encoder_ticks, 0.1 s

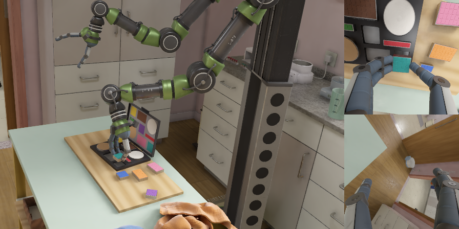R joints 0 31 88 9 -107 13, 756 -208 341, 77 -1 -64, 62 -23 75, 126, tips 0 -75 146, 12 74 147, -12 74 147. L joints -5 22 59 -33 -103 -58, 556 235 65, 0 0 -100, -47 88 0, 34, tips 0 25 145, 12 -26 147, -12 -26 146. Torso joints 802. Camera 681 1605 871, -21 -89 -41, -98 19 9
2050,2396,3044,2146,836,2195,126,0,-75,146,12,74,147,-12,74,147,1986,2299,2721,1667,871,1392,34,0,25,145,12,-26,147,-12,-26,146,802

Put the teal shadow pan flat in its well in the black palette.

2050,2396,3045,2146,836,2194,126,0,-75,146,12,74,147,-12,74,147,1987,2301,2709,1670,880,1398,19,0,18,142,12,-18,145,-12,-18,145,802
